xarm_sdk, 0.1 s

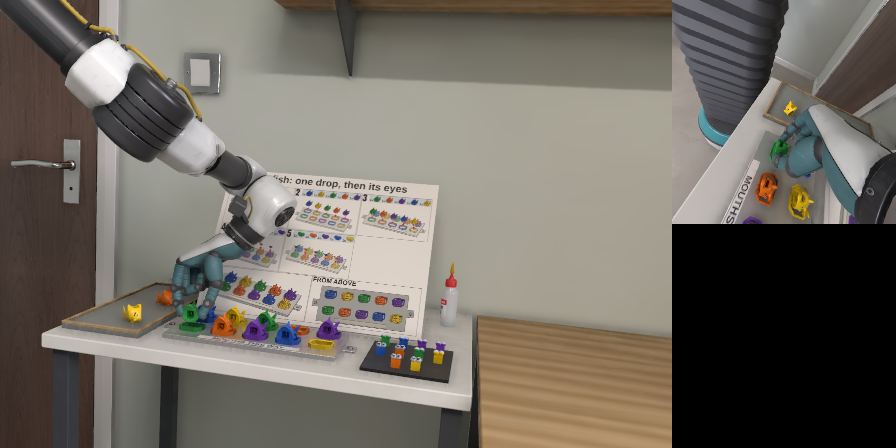R 227 -449 42, -28 5 -96, 16 99 1, 11, tips 15 29 124, 15 65 126, 6 45 63, -10 43 56, -22 42 51. Base. Camera -756 -734 336, 99 5 -13, 6 -100 6
arm.set_servo_cartesian([227.0, -448.6, 41.9, 179.5, -16.3, 170.7])
arm.set_gripper_position(101)
arm.move_thumb(14.8, 28.5, 124.2)
arm.move_index(14.8, 65.3, 125.6)
arm.move_middle(6.5, 44.6, 62.6)
arm.move_ring(-10.3, 43.1, 55.7)
arm.move_little(-22.0, 42.2, 50.9)
base.move(0.0, 0.0, 0.0)

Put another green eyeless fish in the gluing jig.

arm.set_servo_cartesian([229.5, -449.3, 35.7, 178.9, -15.5, 170.7])
arm.set_gripper_position(0)
arm.move_thumb(15.7, 40.9, 121.2)
arm.move_index(16.5, 53.0, 122.4)
arm.move_middle(6.4, 44.9, 63.3)
arm.move_ring(-10.5, 43.3, 55.5)
arm.move_little(-21.4, 41.3, 50.7)
base.move(-0.1, -0.2, 0.0)
